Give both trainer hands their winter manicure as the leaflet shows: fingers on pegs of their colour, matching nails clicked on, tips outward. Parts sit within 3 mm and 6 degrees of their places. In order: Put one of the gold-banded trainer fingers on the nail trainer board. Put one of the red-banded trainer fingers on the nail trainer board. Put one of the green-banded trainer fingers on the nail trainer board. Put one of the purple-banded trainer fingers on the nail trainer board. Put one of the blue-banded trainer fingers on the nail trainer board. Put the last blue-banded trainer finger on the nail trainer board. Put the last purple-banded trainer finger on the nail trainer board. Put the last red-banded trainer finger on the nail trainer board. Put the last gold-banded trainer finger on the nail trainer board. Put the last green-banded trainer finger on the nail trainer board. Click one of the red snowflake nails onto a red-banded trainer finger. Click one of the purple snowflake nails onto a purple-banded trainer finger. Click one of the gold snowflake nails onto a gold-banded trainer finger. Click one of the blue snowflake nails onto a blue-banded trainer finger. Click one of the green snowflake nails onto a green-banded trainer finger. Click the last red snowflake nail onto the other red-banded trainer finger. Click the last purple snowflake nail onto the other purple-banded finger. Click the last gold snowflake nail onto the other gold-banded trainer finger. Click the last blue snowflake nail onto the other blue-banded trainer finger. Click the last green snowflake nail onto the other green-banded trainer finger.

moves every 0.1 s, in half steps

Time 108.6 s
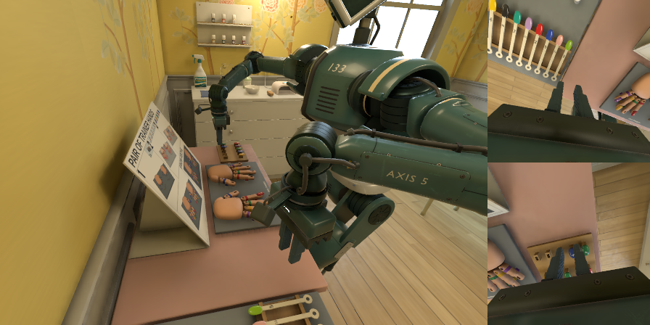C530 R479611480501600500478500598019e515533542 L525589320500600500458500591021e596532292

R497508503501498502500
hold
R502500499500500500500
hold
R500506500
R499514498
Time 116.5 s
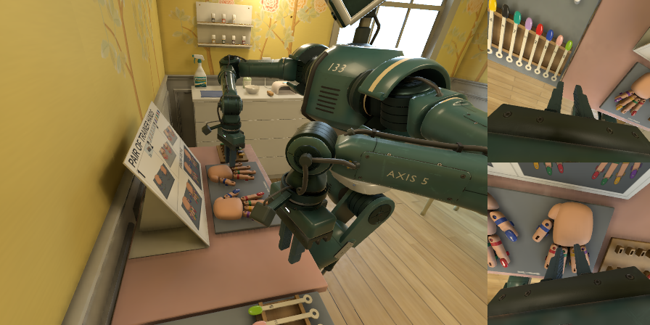C530 R493607434500600500445500584021e490535507 L525589320500600500458500591021e596532292

R476502616500522500500e552490610
R478500616502522499500
R476498616502522499500
R477500618502522499500
R476502616502520499500
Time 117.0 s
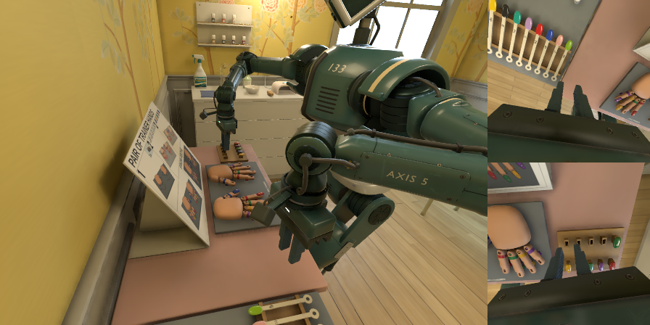C530 R487607465500600500463500593021e508533535 L525589320500600500458500591021e596532292

R477502614502520499500
R480504606500520500500
R486516575501514502500
R491526539503508501500
R495520513
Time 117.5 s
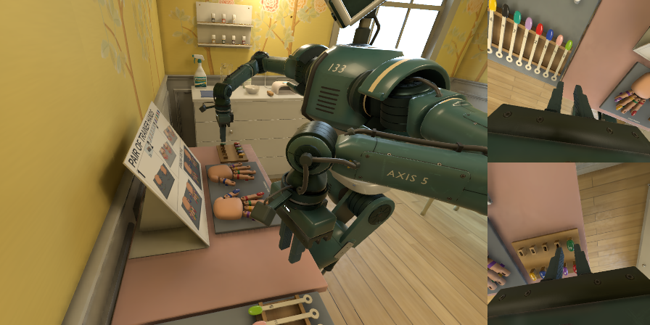C530 R482611488500600500477500597021e523533547 L525589320500600500458500591021e596532292

hold
R500500500
hold
R500500500
R500506500
R500512500497500499500e497496499
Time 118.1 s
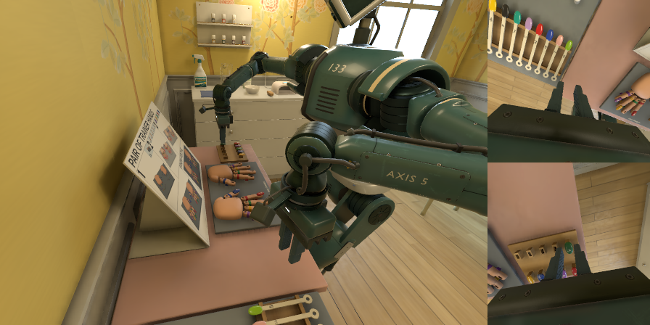C530 R482612488500600501477499597021e523534547 L525590320500600500458500591021e596532292

R500516500
R500514500
R500512500
R500506500
R500502500
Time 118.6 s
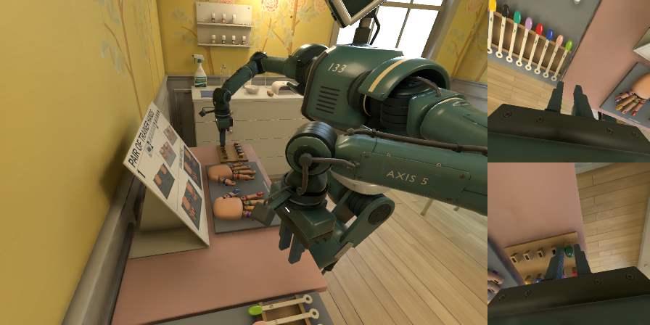C530 R482615488500600500477500597021e522534547 L525590320500600500458500591021e596532292

hold
R500500500500502500479
hold
hold
hold
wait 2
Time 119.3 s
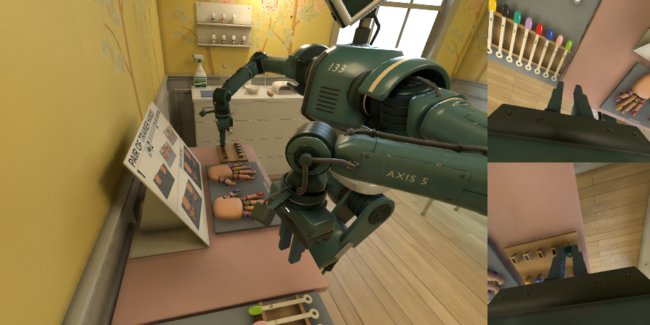C530 R482615488500600500478500598014e522534547 L525590320500600500458500591021e596532292

R500488500
R502474495
R511464475
R521462449
R533476417
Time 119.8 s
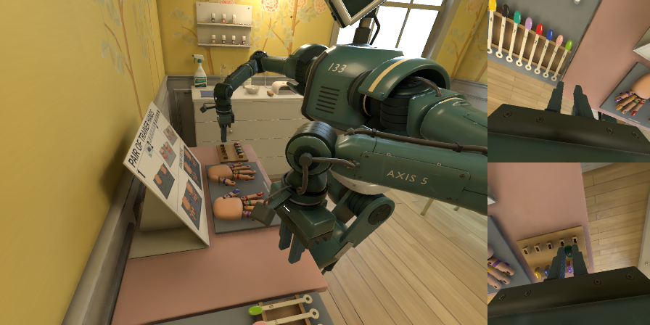C530 R484608483500600500478500598014e521533546 L525589320500600500458500591021e596532292

R542492393e430500446
R548500384500498500500e419506429
R549500381e418508416
R550502383e422512406
R550500383e428516394
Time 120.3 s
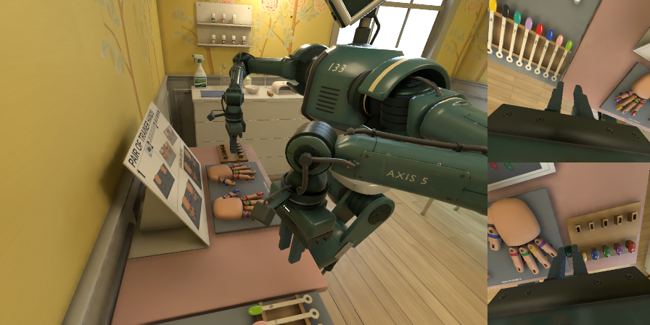C530 R497607453500600500477500597014e500534526 L525589320500600500458500591021e596532292

R550500383e436514382
R547500382
R547500382
R550500383
R550500383498500501500
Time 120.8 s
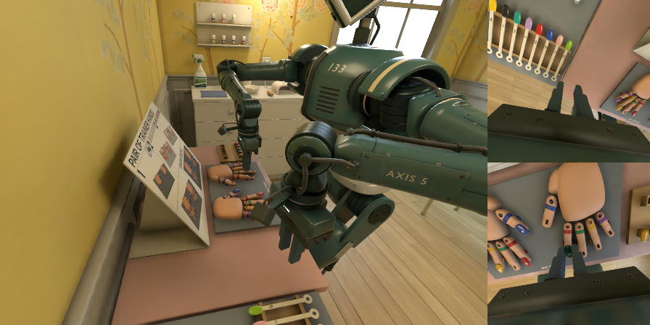C530 R509607424501600500477500597014e487539492 L525590320500600500458500591021e595532292

R550500383
R549500385e509510371
R545500392e519508382
R534504416e522510409
R524506445e516506444
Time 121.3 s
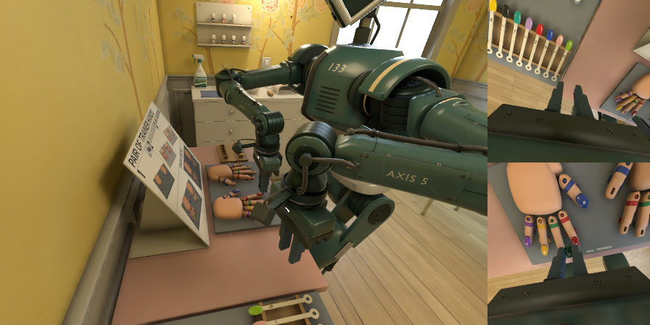C530 R523608393500600500478500597014e489543460 L525590320500600500458500591021e595532292

R510506474e508502474
R503502492e503502492
R500500500500500500500
hold
R500502500
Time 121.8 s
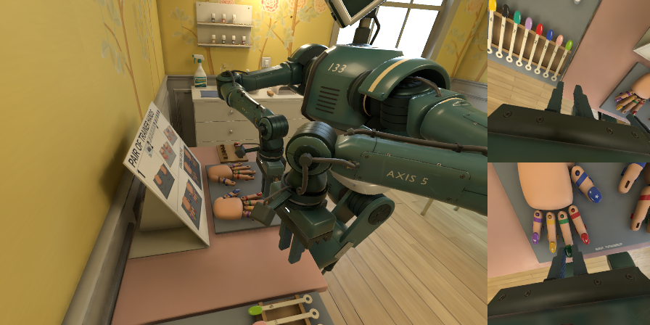C530 R524608389500600500478500597014e490543457 L525590320500600500458500591021e596532292

R508510503
R513520505
R511522504501500502500
R503522503
R500518500
